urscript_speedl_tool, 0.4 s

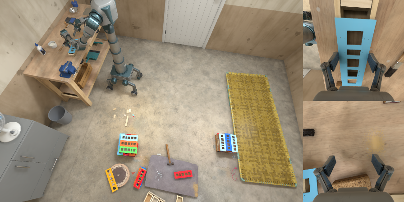R -1026 1439 1695, -55 83 11, 20 1 98, 96. L -996 1433 1436, 0 100 0, -100 0 7, 79. Base. Camera 2316, 0 90 43, 100 0 0

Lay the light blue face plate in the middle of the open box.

speedl(in_tool([0.000, 0.000, 0.000, 0.00, 0.00, 0.00]), a=5) # right
rq_move(0) # right
speedl(in_tool([0.010, -0.001, -0.013, 0.00, 0.00, 0.02]), a=5) # left
rq_move(69) # left
set_base([0.000, 0.000, 0.000])
